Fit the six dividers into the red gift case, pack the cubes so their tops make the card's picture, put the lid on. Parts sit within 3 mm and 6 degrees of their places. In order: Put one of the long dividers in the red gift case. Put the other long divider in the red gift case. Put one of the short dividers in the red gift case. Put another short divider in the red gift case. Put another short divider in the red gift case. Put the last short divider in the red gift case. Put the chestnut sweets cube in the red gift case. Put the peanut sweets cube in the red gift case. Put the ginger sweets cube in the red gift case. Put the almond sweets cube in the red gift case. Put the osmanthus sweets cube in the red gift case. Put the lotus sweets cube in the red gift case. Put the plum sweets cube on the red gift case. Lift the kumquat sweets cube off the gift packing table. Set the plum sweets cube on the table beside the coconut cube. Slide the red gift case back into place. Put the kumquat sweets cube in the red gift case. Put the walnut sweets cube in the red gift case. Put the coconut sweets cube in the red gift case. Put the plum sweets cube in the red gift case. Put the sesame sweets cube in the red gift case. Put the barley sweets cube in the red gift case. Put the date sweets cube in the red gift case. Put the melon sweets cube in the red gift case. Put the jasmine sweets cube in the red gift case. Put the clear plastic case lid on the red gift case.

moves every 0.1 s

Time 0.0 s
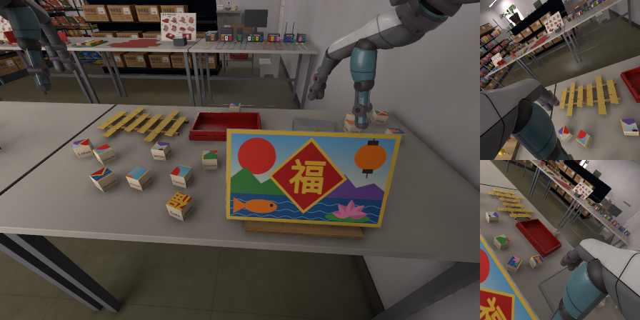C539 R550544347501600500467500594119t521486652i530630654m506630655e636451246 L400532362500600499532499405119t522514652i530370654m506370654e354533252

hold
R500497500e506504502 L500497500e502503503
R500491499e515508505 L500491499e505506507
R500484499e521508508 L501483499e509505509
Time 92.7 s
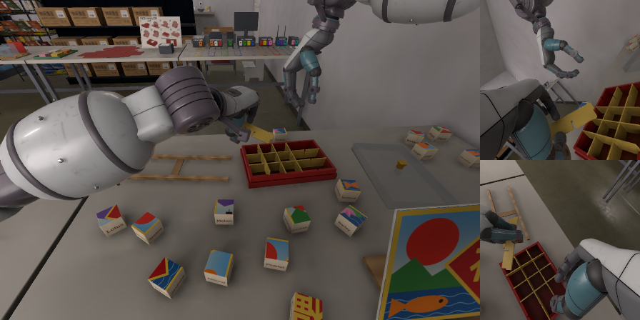C539 R546554384517583447449554567027t521534653i530581654m506581654e624490311 L506570369510589545457545422013t524466634i526420636m509445579e385566283

R506476501490528484500 L564481497512469490500e580503548
R507480498490526485500e477480504 L565480497512469490500e582469550
R507489492492521488500e486487501 L557482497511472492500e576451543
R506502486495513492500e498494498 L543487498508478495500e564459531
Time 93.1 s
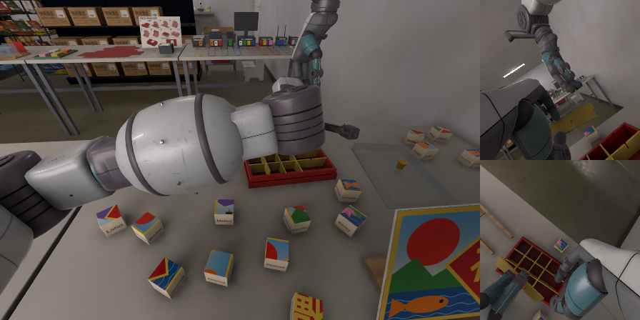C539 R548545382510571431488570570027t521534653i530581654m506581654e615481312 L530562368501580560498560420013t524466634i526420636m509445579e416558301

R503508486498506496500e504498496 L526492498505486497500e543480516
R500506492499502498500e503500498 L511497499
Re501501500 L502499500
hold
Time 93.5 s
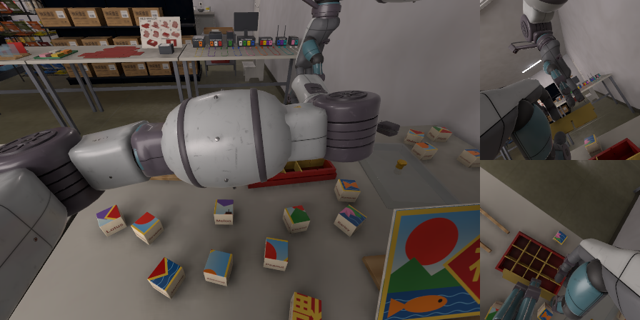C539 R549547379509570429495572569027t521534653i530581654m506581654e616481311 L537560368496577563509564423013t524466634i526420636m509445579e427553305

hold
hold
hold
hold
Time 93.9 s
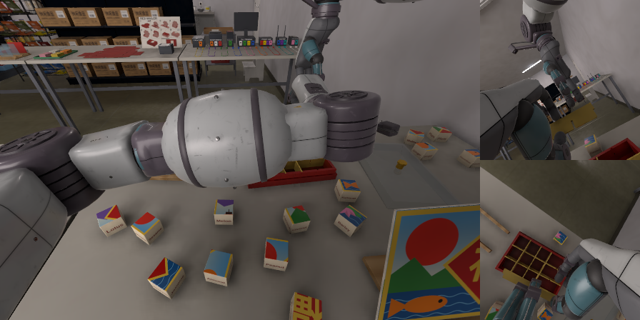C539 R549548379509570429494572569027t521534653i530581654m506581654e616481311 L537560368496577563509564423013t524466634i526420636m509445579e427553305

R501500500 L500501500
hold
hold
hold
hold
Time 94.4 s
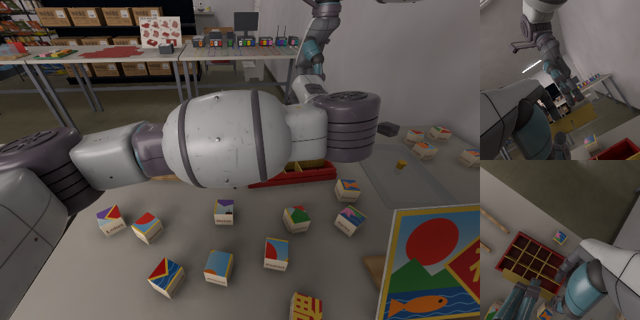C539 R549548379509570429494572569027t521534653i530581654m506581654e617481311 L537561368496577563509564423013t524466634i526420636m509445579e427553305

R500508495500499503500t500501500m500499500
R501515489500498505500t500504500i500496500m500495500
R503518486500499505500
R503515486500500503500t500504500i500496500m500495500
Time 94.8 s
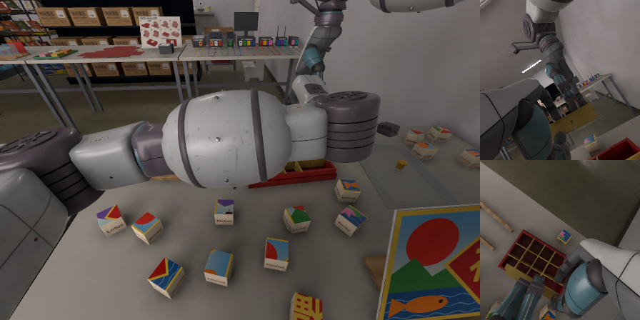C539 R549552375507570429490571569020t521537653i530578654m506577654e621484309 L537561368496577563509564423013t524466634i526420636m509445579e427553305

R501513488500500502500t500503500i500496500m500495500
R500510490t500503500i500496500m500495500
Rt500503500i500496500m500495500
R500501498t500504500i500496500m500495500
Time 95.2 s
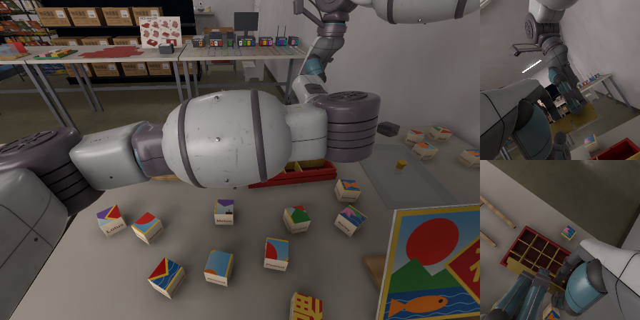C539 R550556371506570429488571569011t521541653i530573654m506571654e625486307 L537561368496577563509564423013t524466634i526420636m509445579e427553305

Ri500496500m500495500
R500500500t500504500i500496500m500495500
Rt500504500i500496500m500496500
Rt500504500i500495500
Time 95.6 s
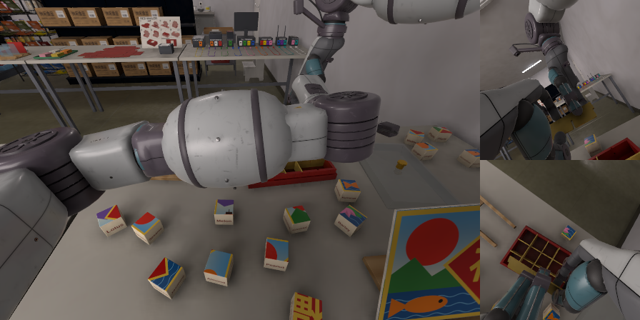C539 R550556371506570429488571569002t522545653i530568655m506566655e625486307 L537561368496577563509564423013t524466634i526420636m509445579e427553305

Rt500501500i499500500
Rt501512496i499494497m500495497
Rt503524490i499486493m501491495
Rt504532485i500480490m501488493
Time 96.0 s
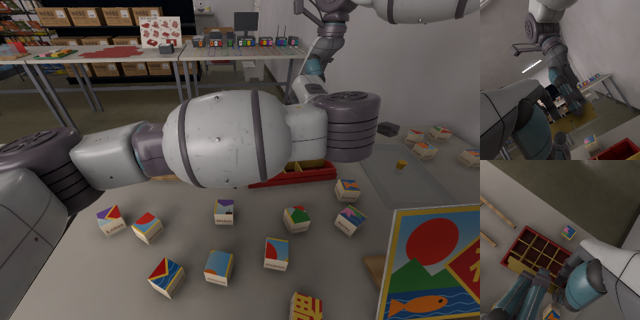C539 R550556371506570429488571569000t522547653i529565653m506565654e625486307 L537561368496577563509564423013t524466634i526420636m509445579e427553305

Ri500482491
Rt503531486i496482491m501488494
Ri492483492
L500500500t500498499i500503499
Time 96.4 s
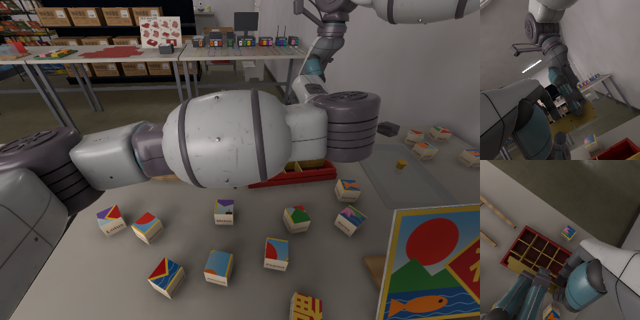C539 R550556371506570429488571569000t521548652i528565653m505565654e625486307 L537561368496577563509564423013t524466634i526420636m509445579e427553305

L500499499t499500500i500500499
Lt500501500i500499500
hold
Lt500502500i500498500
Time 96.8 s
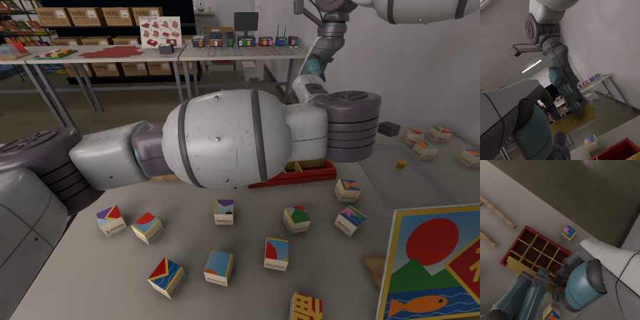C539 R550556371506570429488571569000t523548652i532565653m506565654e625486307 L537560368496577563509564423015t524467634i526419636m509445579e427553305

Lt500503500i499496500m500501504
L500495497t500504500i499495500m500500507
L501488490t500501500m500500507
L499480480500502501500m500500508
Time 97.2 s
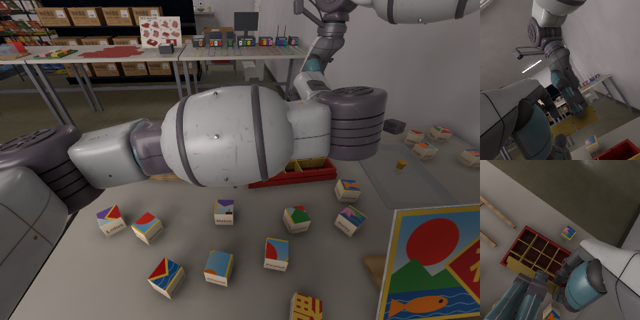C539 R550556371506570429488571569000t523548652i532565653m506565654e625486307 L537558365496577563509563423020t524470634i525414636m509445586e427553305

L496477471499505502500m500500507e489486499
R500501501501496502500 L488483465496513504500i500500499e470488493
R499505503504490505500 L479498461493522507500m499500503e446495483
R499509505507483509500 L471510459492529510500e429501473
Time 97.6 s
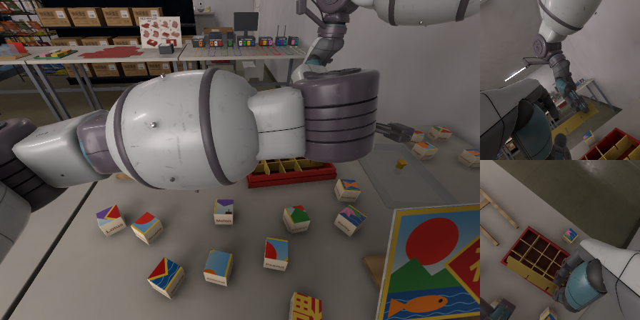C539 R550557372508572431482569570000t523548652i532565653m506565654e626487307 L533553353502580560492560420019t524470634i525414635m509445592e416549303

R499511506509477512500 L468516459491531511500m500500501e425500466
R501513506511474513500 L469517459490532511500e427498461
R502513506511473514500 L470516459490532510500e432493457
R502514506511473515500 L471516459490532510500
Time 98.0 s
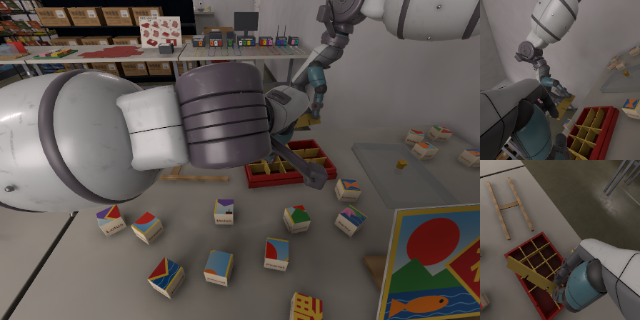C539 R550563376516584449443550565000t523548652i532565653m506565654e633495305 L520560333512588546445544429019t524470634i525414635m509446593e388547288

R502514507511473515500 L470516459489532510500
R502514507511473515500m501487493 L470516460489533510500
R503514507511473515500 L471515460489533510500
R503515507511473515500 L472515461489532510500
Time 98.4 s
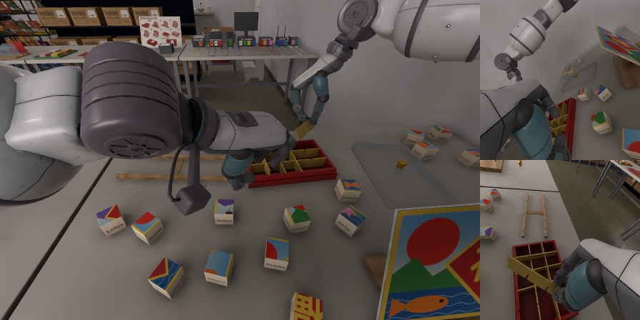C539 R551569380513594469414526543000t523548652i532565653m505565654e640506304 L508567316514595527414526457019t524470634i525414635m509446593e368541271

R503514507511473515500 L472516461489531510500
R503515507511473514500 L472516461489532510500
R504515507511473514500 L473516460489532511500
R504518508511474514500 L474517461490532511500
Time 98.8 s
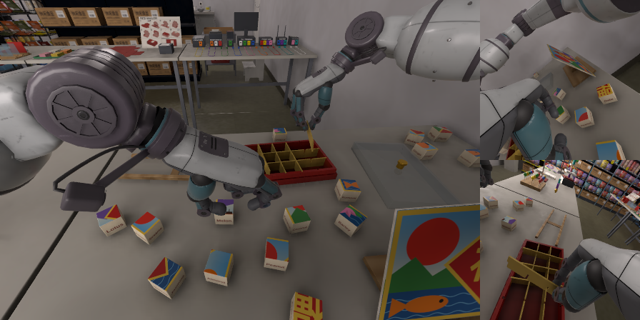C539 R552575383502599488400503509000t523548652i532565653m505565654e643514303 L497573299508599510400508496019t524470634i525414635m509446593e360540263

R504523507510475514500 L475520462490531511500e500508500
R503526506508480511500 L480523470491524509500e502509502
R501526503504488506500 L489525483494514505500e502510502
R500519501 L496521494e502510501
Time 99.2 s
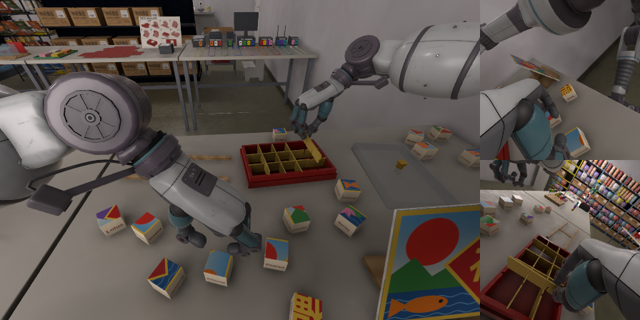C539 R552585386491600496402490486000t523548652i532565653m505565654e643521304 L490582288500600500403500523019t524470634i525414635m509446593e360544262

R500510500 Le500506500
R500501500 L499502500
L500500499500500501500
hold
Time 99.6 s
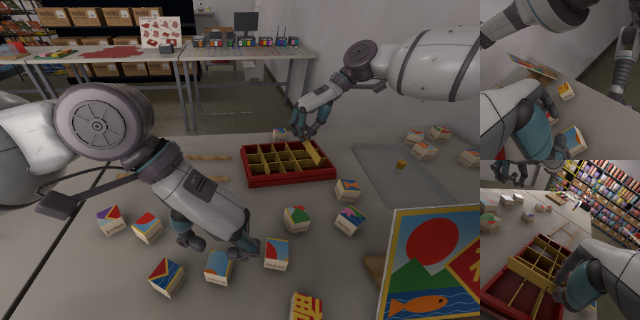C539 R552586386491600496401491486000t523548652i532565653m505565654e643522305 L489584288500600500403500524019t524470634i525414635m509446593e360545262

hold
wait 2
R499500500 L499500501
hold
hold
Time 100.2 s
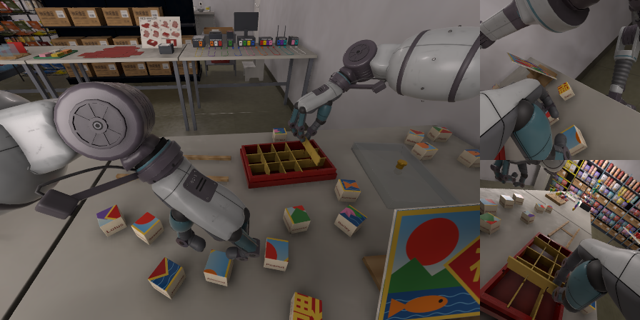C539 R552586386491600496401491486000t523548652i532565653m505565654e643522305 L489584289499600500403499524019t524470634i525414635m509446593e360545262

hold
Li500500501
Lt501503504i499495507m500500505
Lt501514515i500482517m499496525
Ri497481491m502486492 Lt500528519i501467517m497470550
Lt499535513i504468510m497442551
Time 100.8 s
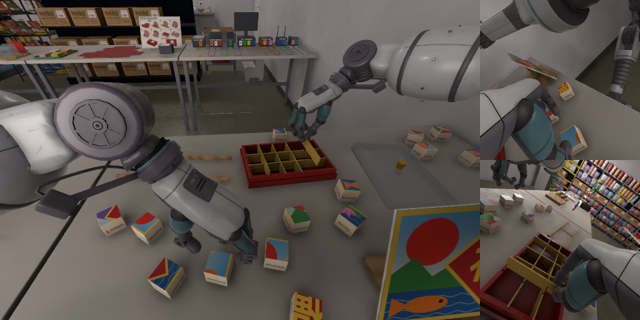C539 R552586386491600496401491486000t523548652i532565653m506565654e643522305 L489584289499600500403499524036t525479645i524400649m508445611e360545262

Lt498530503i505477501m499432532
Rm498488494 Lt497516499m500461512
Li502497499m500479500
Lt499502499m500491499
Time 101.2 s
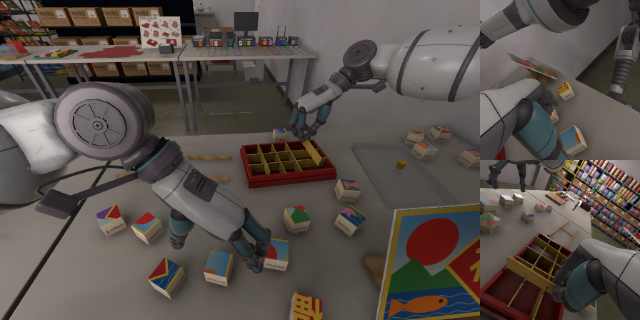C539 R552586386491600496401491486000t523548652i533564653m507565654e643522305 L489584289499600500403499524119t521513652i529371654m506376655e360545262

Rm500487493 Lt500499500i500501500m500498499
R500501500500499501500 L500502500t500496501i500503500m500506500
R501502500500498501500 L501504499t500493501i500505500m500510500
R502503500501498501500 L501506499499501500500t500490501i500506499m500511500
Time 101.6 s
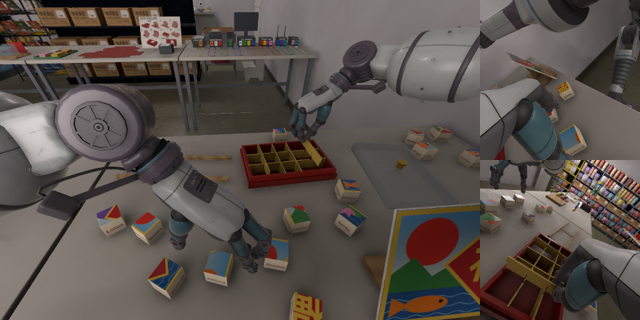C539 R552587386490599496402490484000t523548652i533564653m507565654e643522305 L489585289499600500403500524110t521509653i529381657m506378654e360545262

R501503500 L501506500t500490500i501503498m500511500
R501504500500499501500 L500506500t500490500m500511500
R500504500 L500506500t500490500i500503499m500511500
R500504500 L500505500t500489500i500507500m500510500
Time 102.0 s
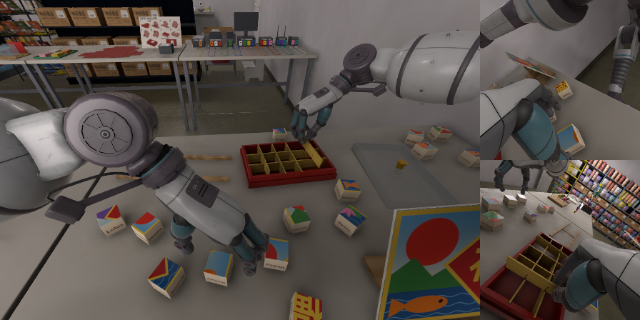C539 R552588386489599496402489483000t523548652i533564653m507565654e643523305 L489587288499600499403500525090t522498653i530384655m506390654e360547262

R499504500 L500502500t500489500i500510500m500510500
R500505500 Lt500489500i500511500m500510500
R500506500 Lt500489500i500511500m500505500
R500506500 Lt500497500i500511500m500504500
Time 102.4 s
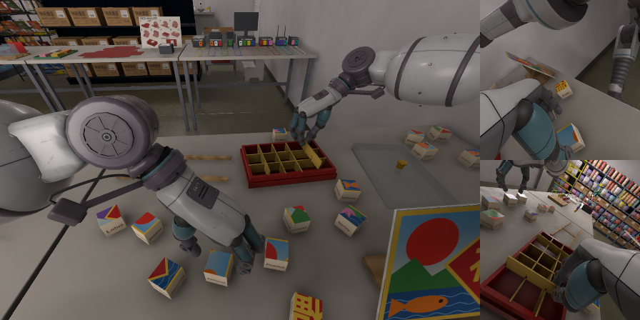C539 R552590386489599496402489483000t523548652i533564653m507565654e643523305 L489588288499600499403500525061t521482653i530398655m506404654e360547262

R500506500 Lt500498500i500505500
Lt500498500i500504500
R500502500 Lt500499500
Lt500501500i500501500
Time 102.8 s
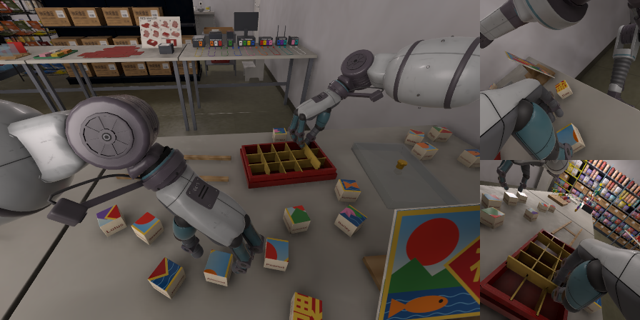C539 R552592386489599496402489483000t523548652i533564653m507565654e643523306 L489588288499600499403500525054t522480653i530405655m506405654e360547262

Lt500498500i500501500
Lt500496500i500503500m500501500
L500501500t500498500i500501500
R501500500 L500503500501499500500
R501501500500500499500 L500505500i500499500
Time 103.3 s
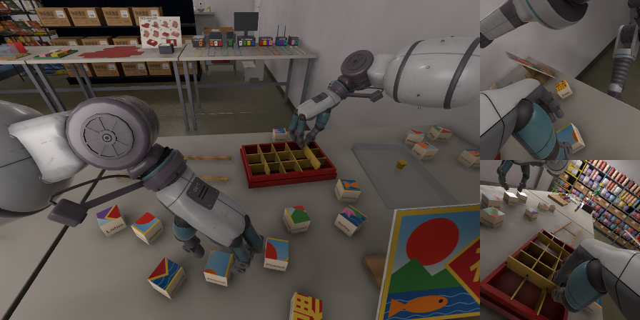C539 R552592386489599496402489483000t523548652i533564653m507565654e643524305 L489588288499600499403500524051t522478653i530407655m506406654e360548262

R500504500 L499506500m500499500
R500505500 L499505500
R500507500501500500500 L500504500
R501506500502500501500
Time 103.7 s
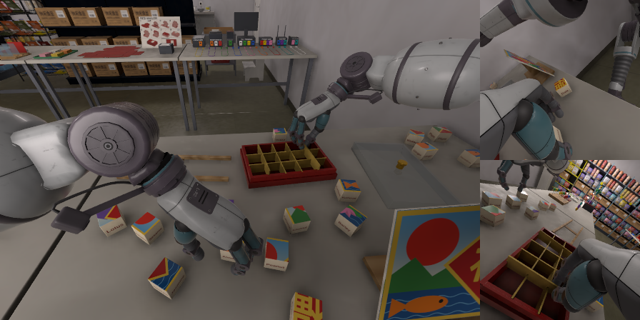C539 R552593386490599496402490483000t523548652i533565653m507564654e643524306 L489590288499600500403500524052t522478653i530406655m506406654e360549261

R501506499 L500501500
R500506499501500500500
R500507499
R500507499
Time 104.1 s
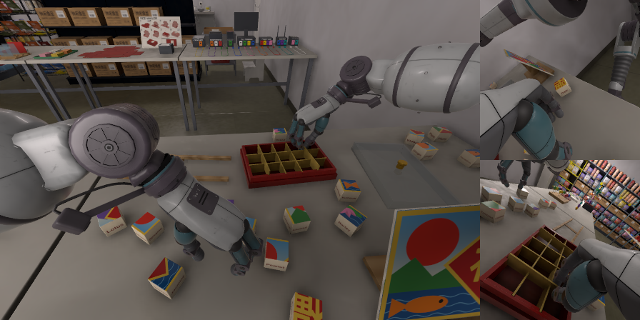C539 R552596386490599498402489483000t523548652i533564653m507565655e643524305 L489590288499600500403500524052t522478653i530406655m506405654e360549261

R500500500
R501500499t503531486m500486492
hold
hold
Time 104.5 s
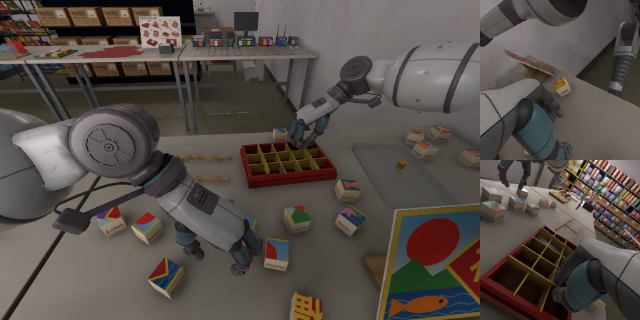C539 R552596386490599498402490483000t524548652i533564653m509564654e643524305 L489590288499600500403500524052t522478653i530406655m506405654e360549261

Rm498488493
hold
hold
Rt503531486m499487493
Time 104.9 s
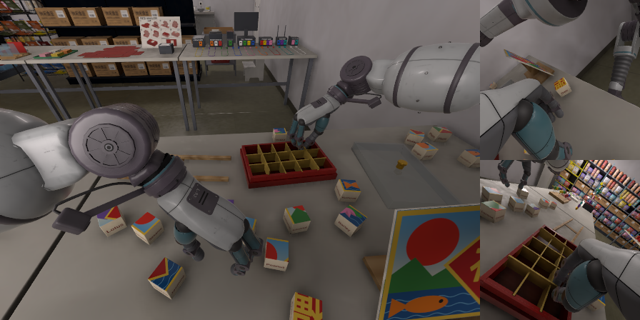C539 R552596386490599498402490483000t524548652i533565653m508565654e643524305 L489590288499600500403500524052t522478653i530406655m506405654e360549261

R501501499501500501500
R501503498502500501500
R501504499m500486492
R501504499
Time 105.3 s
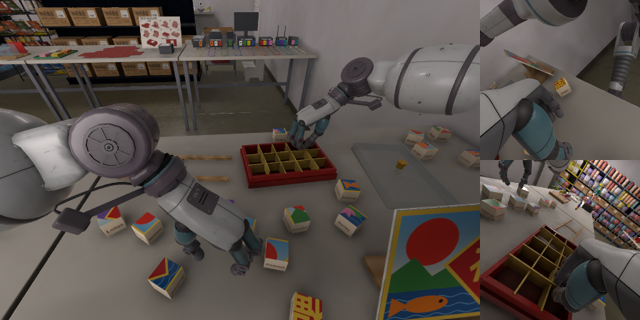C539 R552596386489599500402489483000t524547652i533564653m509564654e644525304 L489590288499600500403500524052t522478653i530406655m506405654e360549261

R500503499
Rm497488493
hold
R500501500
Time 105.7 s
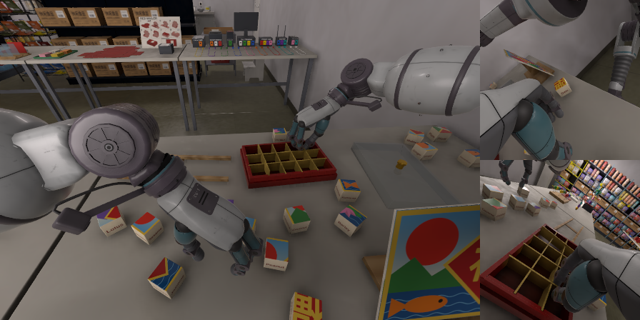C539 R552597386489599500402489483000t524547652i533564653m506564654e644525304 L489590288499600500403500524052t522478653i530406655m506405654e360549261

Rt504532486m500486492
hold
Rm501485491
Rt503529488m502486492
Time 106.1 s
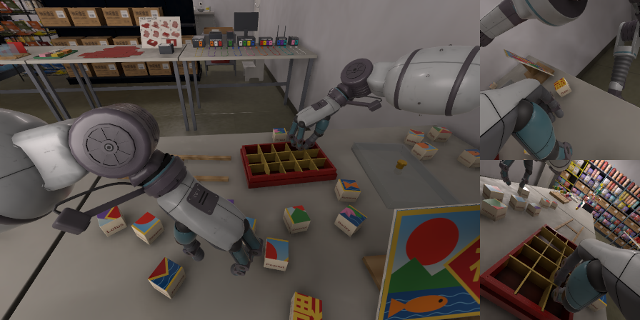C539 R552597385489599500402489482000t523547653i532564653m504563654e644525305 L489590288499600500403500524052t522478653i530406655m506405654e360549262

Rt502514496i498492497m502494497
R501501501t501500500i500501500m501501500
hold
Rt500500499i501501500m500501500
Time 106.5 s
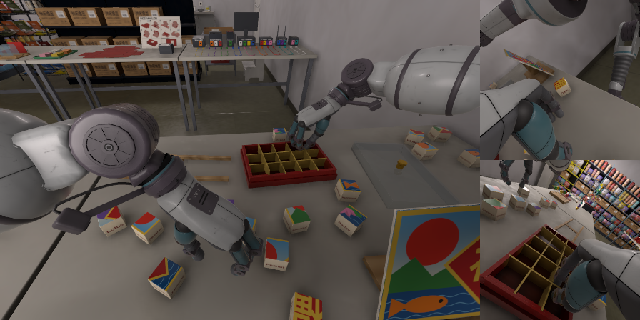C539 R552597386489599500402489483000t524545653i532566654m505565654e644525304 L489590288499600500403500524052t522478653i530406655m506405654e360549261

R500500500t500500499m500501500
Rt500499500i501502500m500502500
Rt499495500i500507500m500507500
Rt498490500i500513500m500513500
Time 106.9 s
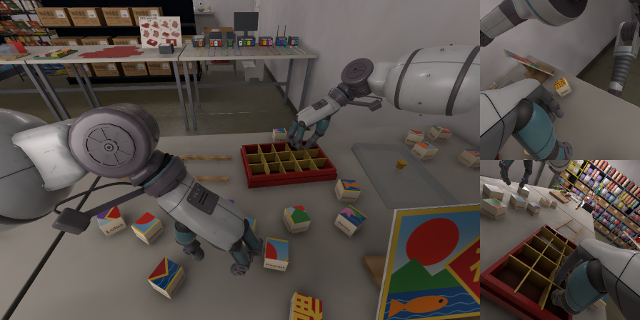C539 R553597385489599500402489483007t523542653i533569653m505570654e644525304 L489590288499600500403500524052t522478653i530406655m506405654e360549261

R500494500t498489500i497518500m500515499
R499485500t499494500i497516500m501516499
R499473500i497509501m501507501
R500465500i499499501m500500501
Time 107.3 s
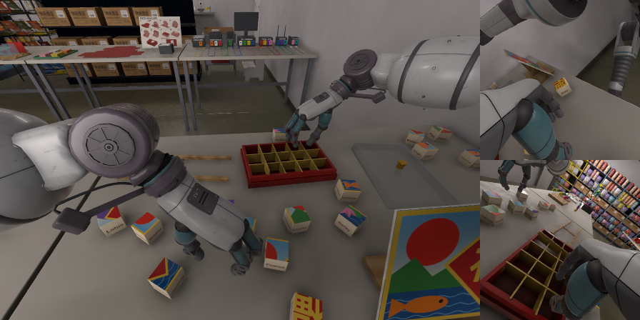C539 R552589385489599500402489483032t522534653i530587654m506586654e645524304 L489590288499600500403500524052t522478653i530406655m506405654e360549261

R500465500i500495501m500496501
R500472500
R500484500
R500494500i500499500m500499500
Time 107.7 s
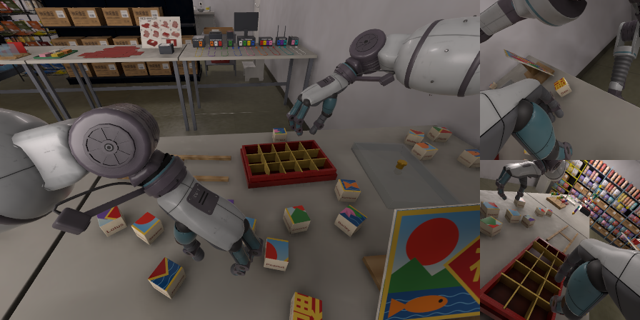C539 R553580385489599500402489483028t522534653i530582655m506582655e645521303 L489590288499600500403500524052t522478653i530406655m506405654e360549261

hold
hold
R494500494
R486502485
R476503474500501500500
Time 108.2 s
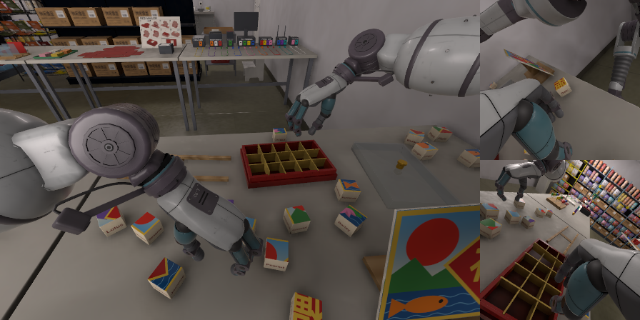C539 R551580384489599500402489483027t522534653i530581655m506581654e645520302 L489590288499600500403500524052t522478653i530406655m506405654e360549261

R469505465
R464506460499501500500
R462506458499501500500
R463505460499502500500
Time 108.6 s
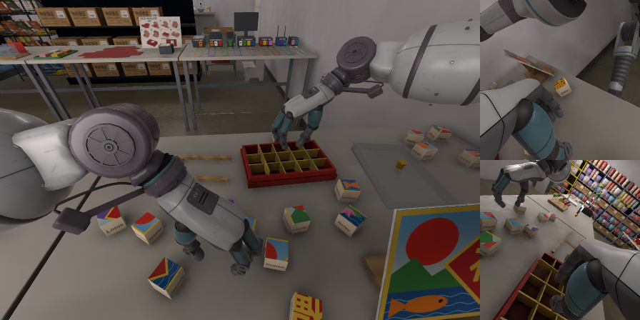C539 R536582368490599500402490485027t522534653i530581655m506581654e647520300 L489590288499600500403500524052t522478653i530406655m506405654e360549261

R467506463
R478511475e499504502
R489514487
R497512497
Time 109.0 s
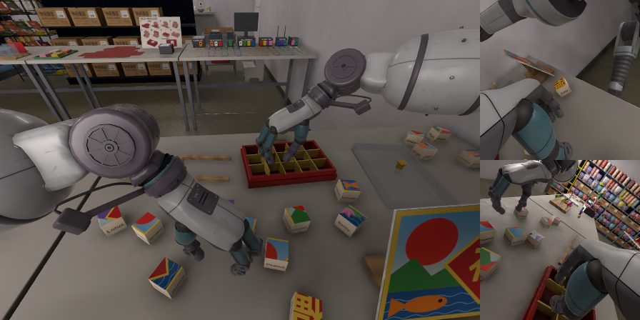C539 R527586358491600499401491486027t522534653i530581655m506581654e647521301 L489591289499600500403500524052t522478653i530406655m506405654e360549262

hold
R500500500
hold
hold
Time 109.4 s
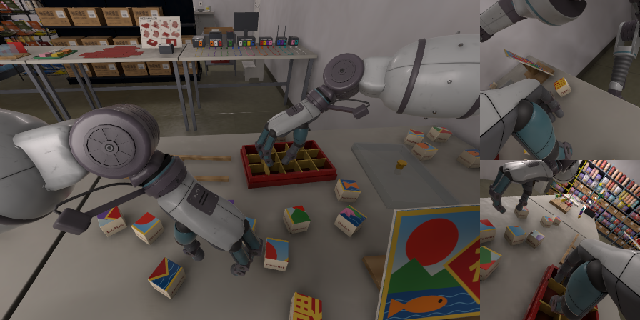C539 R527588357490599499401490486027t522534653i530581655m506581654e647521301 L489591289499600500403500524052t522478653i530406655m506405654e360549261

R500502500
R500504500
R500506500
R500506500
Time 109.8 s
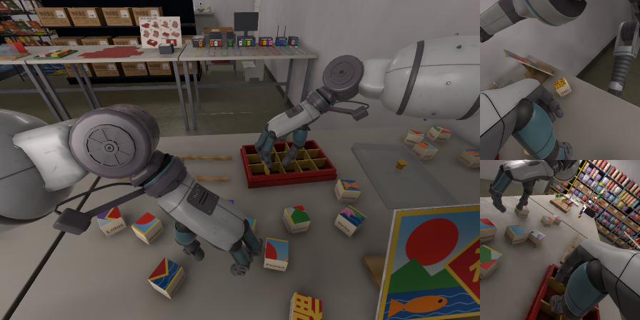C539 R526589357490599499401490486027t522534653i530581655m506581654e647521301 L489591288499600500403500524052t522478653i530406655m506405654e360549261

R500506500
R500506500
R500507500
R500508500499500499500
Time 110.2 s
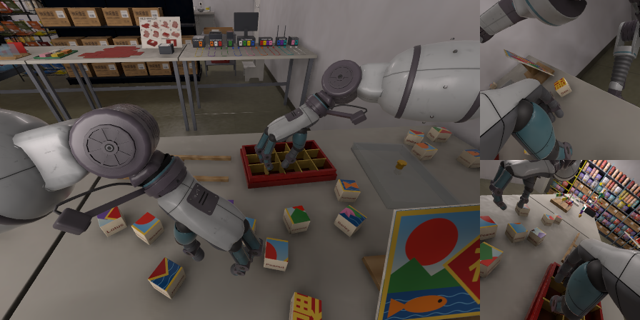C539 R526591357490599499401490486027t522534653i530581654m506581654e647522301 L489591289499600500403499524052t522478653i530406655m506405654e360549261

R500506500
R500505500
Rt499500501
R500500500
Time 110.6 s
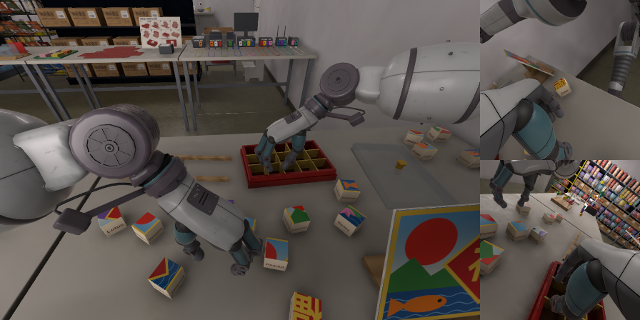C539 R527593357491600498401491486026t521535652i530581655m506581654e646522302 L489591289499600500403499524052t522478653i530406655m506405654e360549262

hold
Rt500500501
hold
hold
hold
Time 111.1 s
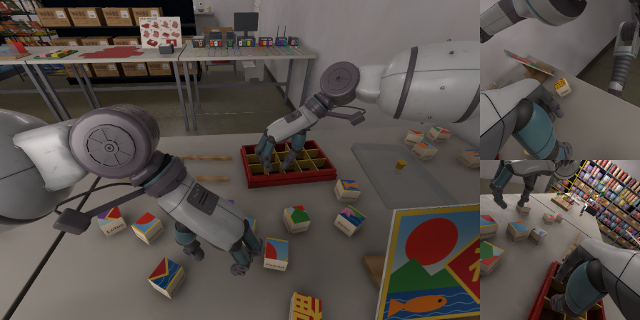C539 R527592357491600498401491486026t521535654i530581655m506581654e646522302 L489591289499600500403499524052t522478653i530406655m506405654e360549262

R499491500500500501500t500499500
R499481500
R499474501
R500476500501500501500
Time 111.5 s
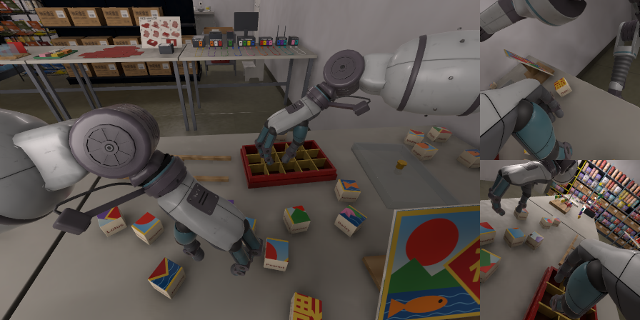C539 R526585357490599498401490486027t521534654i530581655m506581654e646520301 L489591289499600500403500524052t522478653i530406655m506405654e360549261

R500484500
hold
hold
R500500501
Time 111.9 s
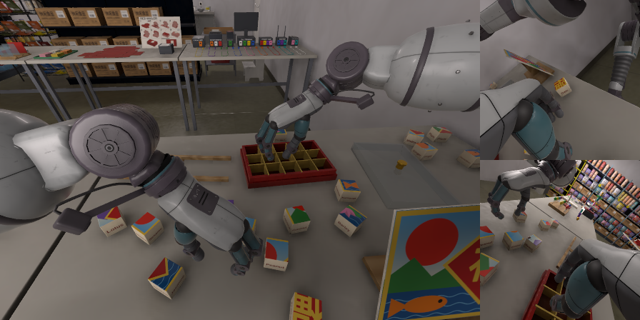C539 R526582357489599499402489486027t521534654i530581655m506581654e647519300 L489591288499600500403500524052t522478653i530406655m506405654e360549261

hold
R501498505500501500500t500498499i500503500m500503500 L500494500
R503497514500501499500t500494499i500506500m500506500 L501484500
R506496529500502498500t500491500i500509500m500509500 L511479503
